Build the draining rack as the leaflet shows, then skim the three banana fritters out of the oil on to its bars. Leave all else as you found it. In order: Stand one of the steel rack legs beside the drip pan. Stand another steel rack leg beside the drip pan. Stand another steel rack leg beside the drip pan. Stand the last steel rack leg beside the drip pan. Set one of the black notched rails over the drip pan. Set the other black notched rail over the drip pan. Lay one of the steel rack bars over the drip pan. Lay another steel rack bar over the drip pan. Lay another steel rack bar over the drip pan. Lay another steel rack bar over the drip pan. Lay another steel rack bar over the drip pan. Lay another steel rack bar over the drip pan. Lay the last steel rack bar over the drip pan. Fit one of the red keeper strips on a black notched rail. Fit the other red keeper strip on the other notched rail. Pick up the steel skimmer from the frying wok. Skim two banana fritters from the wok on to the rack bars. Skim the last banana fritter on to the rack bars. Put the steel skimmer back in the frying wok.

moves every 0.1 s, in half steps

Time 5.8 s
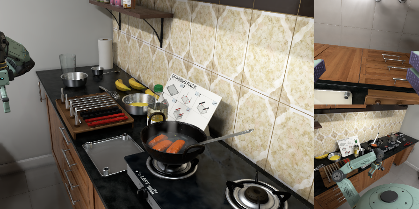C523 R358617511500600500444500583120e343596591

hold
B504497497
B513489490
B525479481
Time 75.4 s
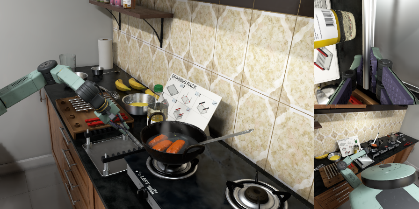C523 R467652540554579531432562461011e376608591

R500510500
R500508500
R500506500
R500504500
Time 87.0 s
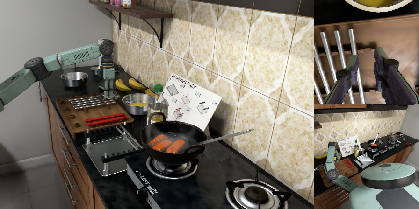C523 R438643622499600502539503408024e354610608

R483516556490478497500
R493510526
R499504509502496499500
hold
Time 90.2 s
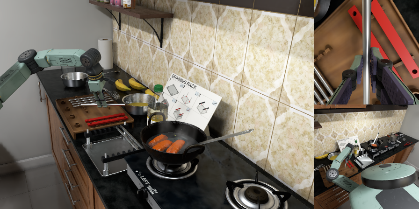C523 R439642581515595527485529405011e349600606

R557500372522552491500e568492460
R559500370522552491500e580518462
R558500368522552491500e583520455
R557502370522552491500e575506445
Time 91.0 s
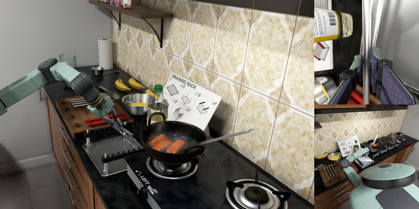C523 R461643531547582533436557449011e380604584

R531532432512528493500
R514540469505514496500
R504532494
hold
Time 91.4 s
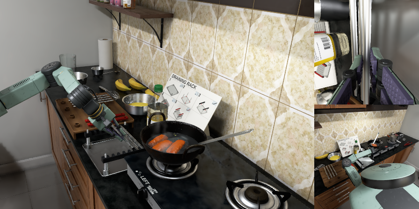C523 R465650522554578531432562461011e385606580

hold
hold
hold
hold
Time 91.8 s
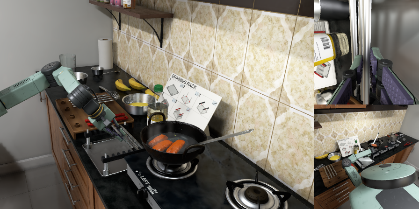C523 R465649522554579531432562461011e385606580

R500502500
R500506500
R500508500
R500506500
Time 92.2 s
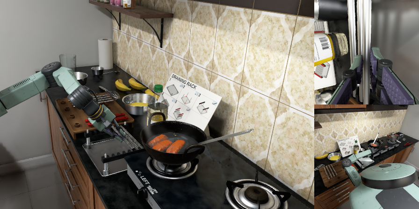C523 R465651522554579531432562461011e385606580

R500506500
R500508500
R500510500
R500510500501500502500
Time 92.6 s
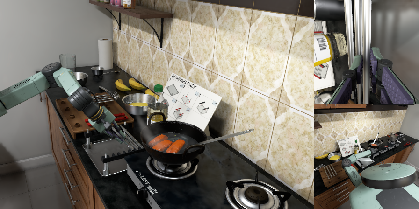C523 R465652522554579531432562461011e385607580

R500510500
R500508500
R500506500
hold
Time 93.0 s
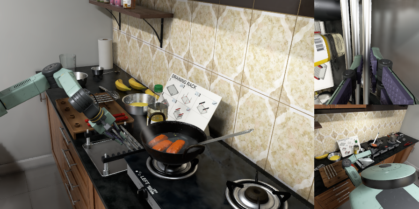C523 R465654522553579531431561461011e385608580

hold
R501500502500500500510
R501500502500500500508
R500500500
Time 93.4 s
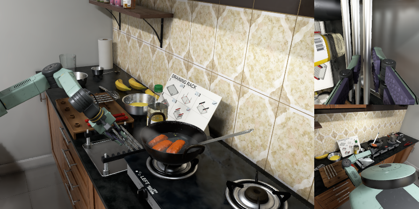C523 R465654522553579531431561461018e385608580

hold
R497496499
R490472495499496503500
R482448498497488503505
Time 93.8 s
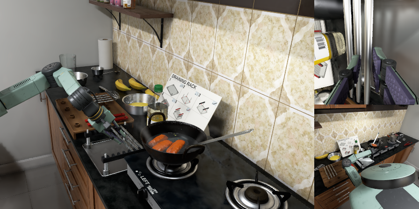C523 R464650521552580531432560459019e385607580

R476436531490472506500
R473444575483456511500
R470466615478450511500
R466488633478450509500e451512566
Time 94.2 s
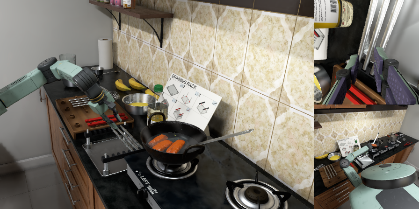C523 R458641538537586534444550434024e380602584

R464500643480450508500e445520573
R465502640480450508500e444520565
R463502641480450508500
R463502641479450506500
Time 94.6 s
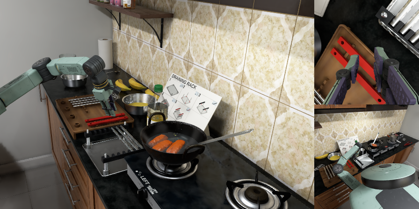C523 R451641567521593530469536412024e368607598

R464500639479452506500
R463500641478450509500
R463500637478452509500e450500530
R464500639480452508500e453492523
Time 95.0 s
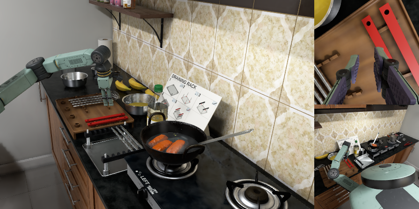C523 R443641595507598519500520402024e357609606

R465500640479452506500
R466502638479452506500
R467510629480454504500
R469516619484456502500
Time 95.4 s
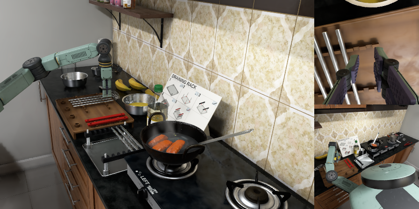C523 R436642623500600505533504406024e351610610

R476520593489466500500
R485518562493478498500
R494510528497490499500
hold
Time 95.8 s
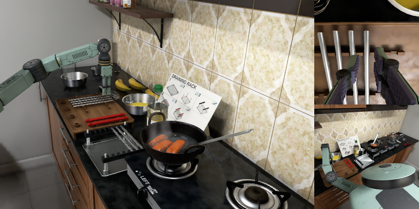C523 R433645634500600499546499411024e351612611

R502500499502500499500
hold
R497502499500500500494
R480510488500500500500
